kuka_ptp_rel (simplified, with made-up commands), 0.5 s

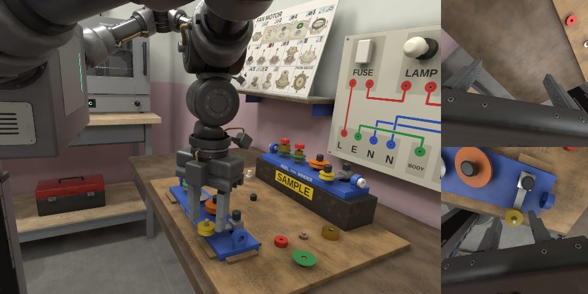R joints 110 43 -117 137 -70 0 -39, 384 -276 69, 0 0 -100, 65 -76 0, 47. L joints 124 28 -127 99 -66 27 117, 546 261 175, 0 0 -100, -64 -77 0, 110. Torso joints 718. Camera 271 -692 316, 29 92 -26, 96 -29 5

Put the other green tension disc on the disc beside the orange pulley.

R: PTP_REL {A1 3.75, A2 2.72, A3 -1.41, A4 -13.91, A5 -1.49, A6 7.39, A7 -16.13}
R: GRIP(51.4)
L: PTP_REL {A1 0.01, A2 -0.12, A3 -0.03, A4 -0.27, A5 -0.05, A6 0.18, A7 -0.16}
SET_torso({t1 -1.0})
